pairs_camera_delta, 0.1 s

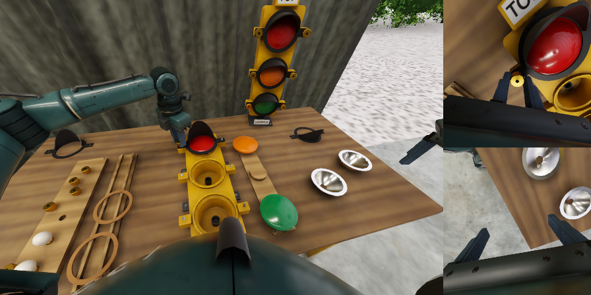R 463 73 328, 0 72 69, 0 -69 72, 110. L -151 -23 537, 0 72 69, 79 43 -45, 25. Base. Head 3 44. Camera 1306, 0 -72 -69

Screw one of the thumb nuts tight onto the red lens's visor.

R: position x=+0 y=+0 z=+0 | L: position x=-1 y=+1 z=+1 rotation rx=+0.0 ry=-8.6 rz=-8.3 grip=+13 | base forward=+0 left=+0 turn_left=+0.0 | head pan=+0.0 tilt=-0.1
